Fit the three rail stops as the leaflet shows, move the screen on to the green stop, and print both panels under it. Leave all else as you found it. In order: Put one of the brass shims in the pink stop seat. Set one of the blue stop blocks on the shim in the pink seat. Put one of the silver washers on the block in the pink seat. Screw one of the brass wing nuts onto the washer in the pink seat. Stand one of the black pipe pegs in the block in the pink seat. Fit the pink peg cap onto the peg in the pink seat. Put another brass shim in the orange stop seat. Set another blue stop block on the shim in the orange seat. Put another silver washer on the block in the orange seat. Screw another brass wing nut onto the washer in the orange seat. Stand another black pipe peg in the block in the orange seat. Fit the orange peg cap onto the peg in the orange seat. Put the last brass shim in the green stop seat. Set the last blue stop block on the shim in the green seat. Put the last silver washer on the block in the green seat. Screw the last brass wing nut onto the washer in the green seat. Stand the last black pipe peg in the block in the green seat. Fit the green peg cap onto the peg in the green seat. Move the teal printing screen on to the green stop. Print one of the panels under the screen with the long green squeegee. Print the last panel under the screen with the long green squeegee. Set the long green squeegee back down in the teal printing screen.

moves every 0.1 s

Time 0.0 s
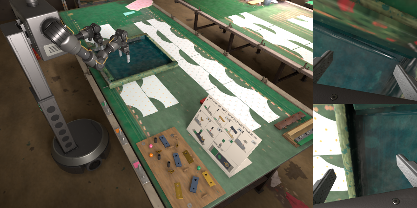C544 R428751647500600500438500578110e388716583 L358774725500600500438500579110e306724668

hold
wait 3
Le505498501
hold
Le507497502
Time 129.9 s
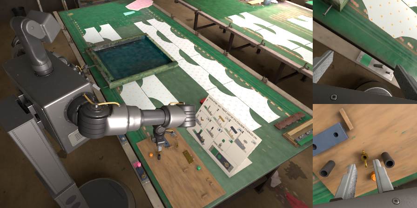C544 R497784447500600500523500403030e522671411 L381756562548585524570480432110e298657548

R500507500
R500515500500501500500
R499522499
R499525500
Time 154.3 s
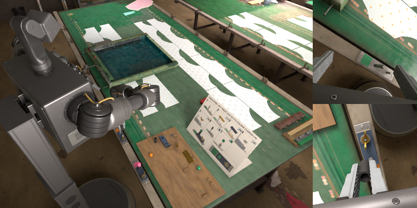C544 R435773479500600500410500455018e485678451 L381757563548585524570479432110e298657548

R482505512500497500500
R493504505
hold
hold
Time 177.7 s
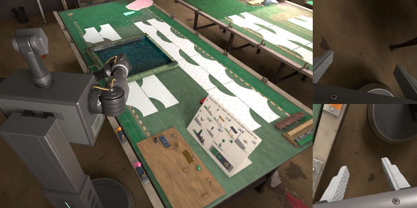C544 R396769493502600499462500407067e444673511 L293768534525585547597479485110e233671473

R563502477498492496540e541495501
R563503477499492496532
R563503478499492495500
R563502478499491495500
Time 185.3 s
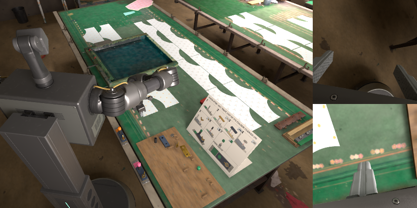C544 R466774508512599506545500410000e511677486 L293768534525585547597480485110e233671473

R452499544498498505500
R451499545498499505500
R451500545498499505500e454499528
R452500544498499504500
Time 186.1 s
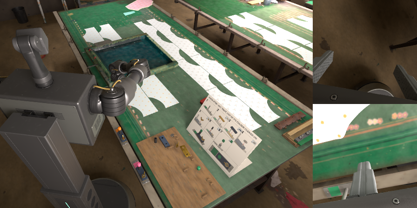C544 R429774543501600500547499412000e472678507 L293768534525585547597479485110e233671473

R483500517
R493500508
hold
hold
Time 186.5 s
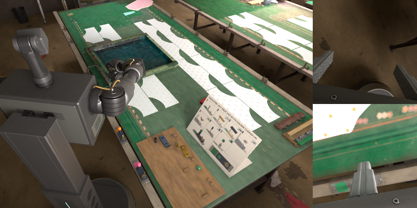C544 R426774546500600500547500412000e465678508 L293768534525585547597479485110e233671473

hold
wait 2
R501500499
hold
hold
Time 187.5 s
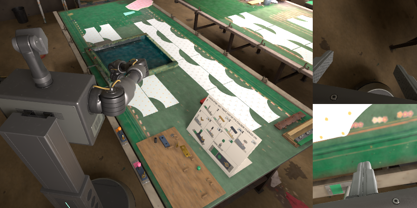C544 R431774542500600500551500414006e472678507 L293768535525585547597479485110e233671473

R547504460499486501540
R552504456499484501527e559495476
R551505456499482501500e556493473
R550504457499481501500
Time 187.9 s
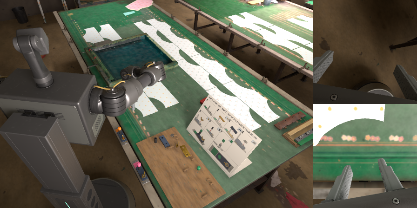C544 R451776525499600500569500427047e496676497 L293768534525585547597479485110e233671473

R550505457498480501500
R551504457498479501500
R551505456498478501500
R551505456499478501500
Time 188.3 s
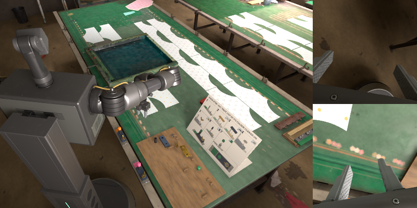C544 R471778507498600497587500451047e516675482 L293768534525585547597479485110e233671473

R550505457499478500500
R551504456499478500500e535490455
R550504457498478500500 L500500500
R550504457498478500500
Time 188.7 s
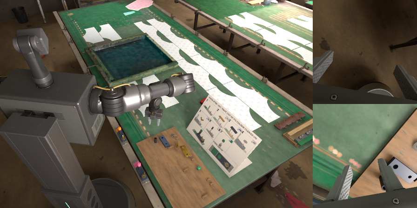C544 R492780488499600495598500480047e530671463 L293768534525585547597479485110e233671473

R551504457499478500500
R551505456499479500500
R551505457499480500500
R551504457498481500500
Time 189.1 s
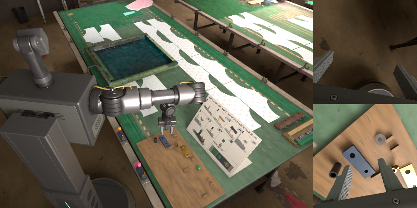C544 R513782471501600493600500510047e539668441 L293768534525585547597479485110e233671473

R551504457499482500500
R549504459499485500500
R544504462499487499500
R533503473500491499500
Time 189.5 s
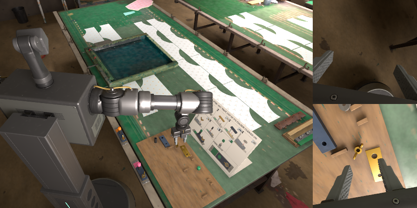C544 R532783454502600492595500531047e542665423 L293768534525585547597479485110e233671473

R522503483500495500500
R510501493500498500500
hold
R500500500
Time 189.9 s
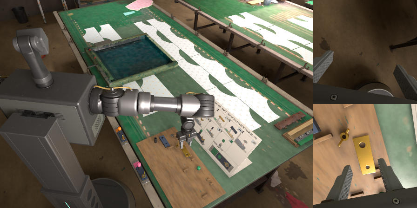C544 R538784449503600492593500536047e543665418 L293768534525585547597479485110e233671473

hold
hold
R500509499
R500518499499500500500
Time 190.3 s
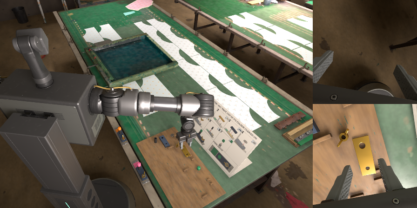C544 R538786449503600492593500536047e542665419 L293768534525585547597479485110e233671473

R501524498
R501523499
R501518498
R501512499
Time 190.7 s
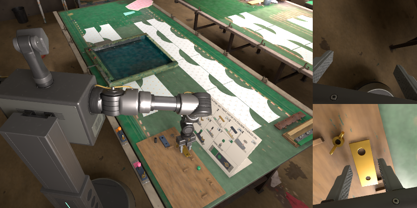C544 R538795448503600491593501536047e542670426 L293768534525585547597479485110e233671473

R501506499
R499502500500500500460
R499500500500500500460
R500500500500500500460
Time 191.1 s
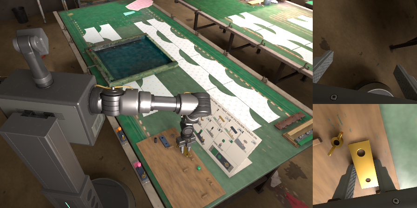C544 R538796448503600491593500536034e541671427 L293768534525585547597479485110e233671473

R500500500500500500490
R500499500500500500490
R500494500500500500490
R500486500
R500471500
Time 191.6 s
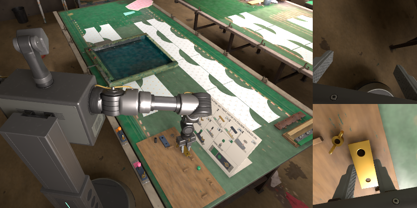C544 R538793448503600491593501536033e542670425 L293768534525585547597480485110e233671473

R498458502
R487454511501500500500
R475458522501499500500
R463474533
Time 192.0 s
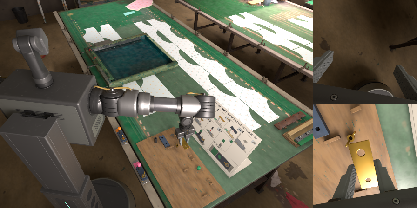C544 R534776452503600492593500536033e543663416 L293767534525585547597480485110e233671473

R455490541500499500500
R451499544500498501500
R451500544
R450500543501498501500
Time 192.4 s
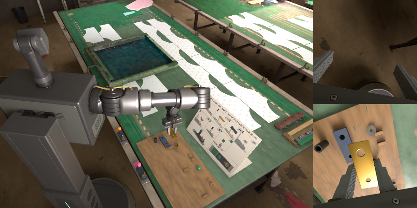C544 R515774470503600493593500538033e541666436 L293768535525585547597480485110e233671473

R451500542
R451500542501498501500
R450500544502498501500
R452500543
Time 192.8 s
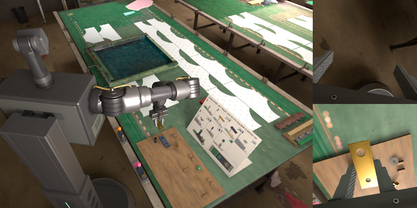C544 R495774487502600495592500540033e532671459 L293768534525585547597480485110e233671473

R452499543501498500500e466505554
R451499543501498501500
R451499543502498501500
R451500542502498501500
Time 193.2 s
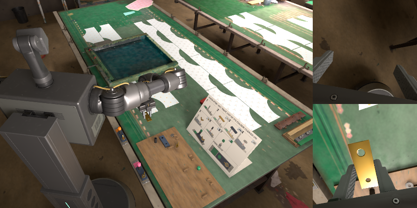C544 R475774505502600496591500542033e518674479 L293768534525585547597480485110e233671473

R451499543
R451500543501498500500
R451499543502498500500
R452500542502498501500
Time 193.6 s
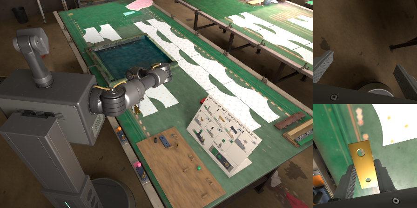C544 R456774523501600498589500545033e499676495 L293768534525585547597480485110e233671473

R451499543
R452500543501499500500
R452499542501498500500
R455499539
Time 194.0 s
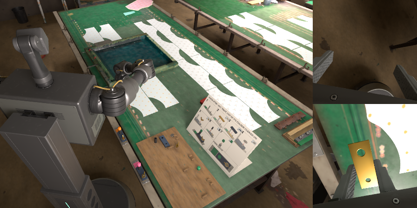C544 R436774541500600498588500547033e475677506 L293768534525585547597480485110e233671473

R460499535502499501500
R472500525
R484500515
R493500507
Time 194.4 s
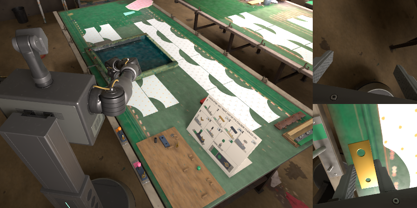C544 R423774552500600500588500547033e457678509 L293768534525585547597479485110e233671473

hold
hold
hold
R488499493
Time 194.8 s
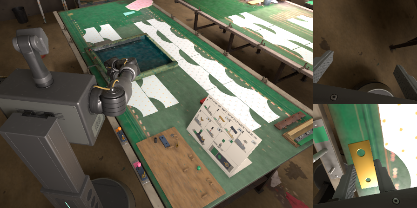C544 R422774553500600500588500547033e456678510 L293768534525585547597479485110e233671473

R475499486
R464500480
R460500479499500500500
R463501480
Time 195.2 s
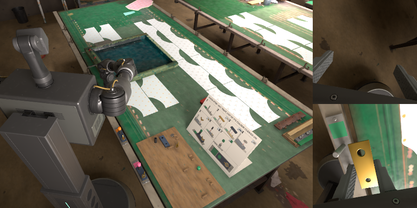C544 R410774546500600500588500547033e451679510 L293768534525585547597479485110e233671473

R470502483
R481505489
R492507495
R499506499
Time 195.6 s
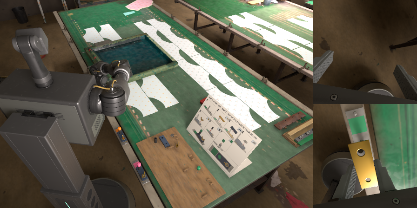C544 R401776541500600499588500547033e445681509 L293768534525585547597479485110e233671473

R500503500
R500502500
R500503500
R501504500
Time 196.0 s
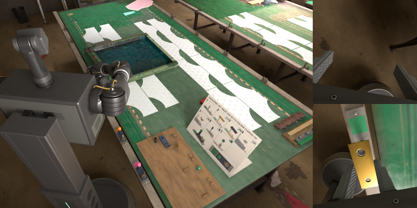C544 R401777541500600499588501547033e445682509 L293768534525585547597479485110e233671473

R501504500
hold
hold
hold
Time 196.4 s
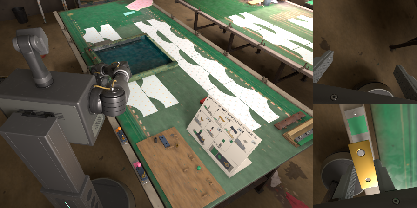C544 R401779541500600499588501547033e444683508 L293768534525585547597479485110e233671473

R500508500
R500516500
R500520499
R500520500
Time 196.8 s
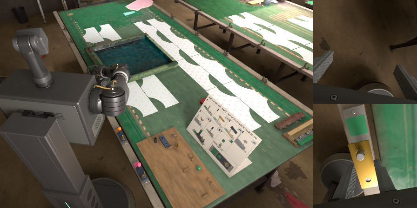C544 R401784541500600499588501547033e442686507 L293768534525585547597479485110e233671473

R500520500
R500519500
R500516499
R500512499
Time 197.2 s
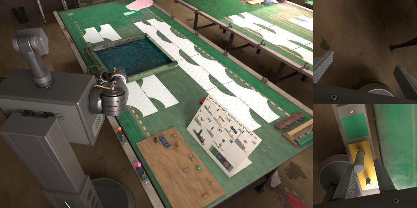C544 R401792541500600499588501547033e438691505 L293768534525585547597479485110e233671473

R501507500
hold
hold
hold
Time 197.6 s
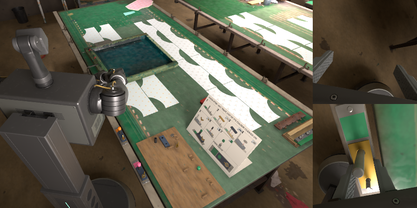C544 R401793541500600500588500547033e438692505 L293768534525585547597479485110e233671473

R500501500499500500512
hold
R501501500
hold
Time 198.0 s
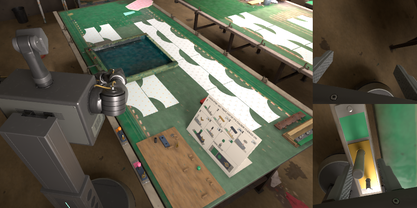C544 R401794541500600499588501547045e437692504 L293768534525585547597479485110e233671473

R500492500
R500477500
R500464500
R502457499500500500503
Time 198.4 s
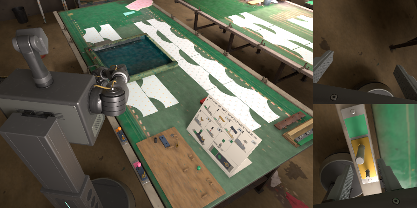C544 R401784541500600499588501547045e441687507 L293768534525585547597479485110e233671473

R511459492e531472510
R527466482e548477506
R543479471e560487500
R553491465e567496492
